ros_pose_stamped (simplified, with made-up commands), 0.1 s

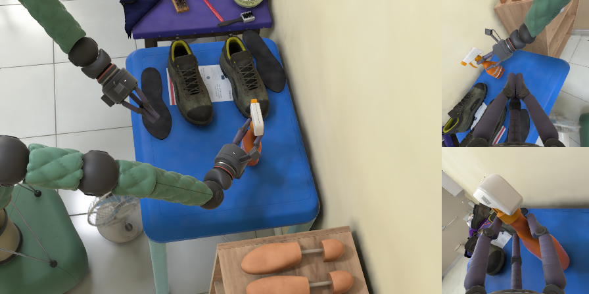R 812 -318 850, 86 51 -6, 51 -86 -10, 48. L 562 -212 957, 40 -79 -47, -89 -45 0, 2. Camera 255 -935 2207, 29 39 -87, 86 -50 6
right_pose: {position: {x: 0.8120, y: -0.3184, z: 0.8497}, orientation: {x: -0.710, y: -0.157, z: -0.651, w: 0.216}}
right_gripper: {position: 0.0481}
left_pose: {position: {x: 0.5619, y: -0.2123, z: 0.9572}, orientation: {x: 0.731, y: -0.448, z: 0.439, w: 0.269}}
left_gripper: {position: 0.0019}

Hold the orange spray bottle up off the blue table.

right_pose: {position: {x: 0.8056, y: -0.3192, z: 0.8732}, orientation: {x: -0.708, y: -0.158, z: -0.653, w: 0.217}}
right_gripper: {position: 0.0364}
left_pose: {position: {x: 0.5615, y: -0.2121, z: 0.9575}, orientation: {x: 0.731, y: -0.448, z: 0.440, w: 0.269}}
left_gripper: {position: 0.0001}
